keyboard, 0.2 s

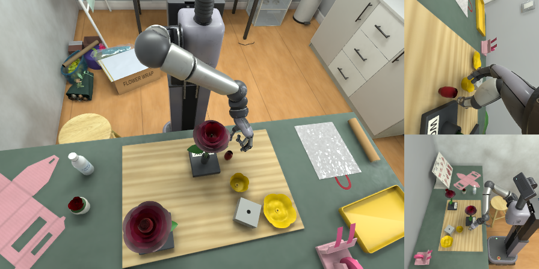R 200 665 349, -27 91 -32, 77 0 -64, 45, tips 13 11 104, 20 68 106, 5 68 105, -8 34 56. Base. Camera 1713, 9 86 49, 99 -10 0

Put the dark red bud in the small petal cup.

> a4 f12 s4
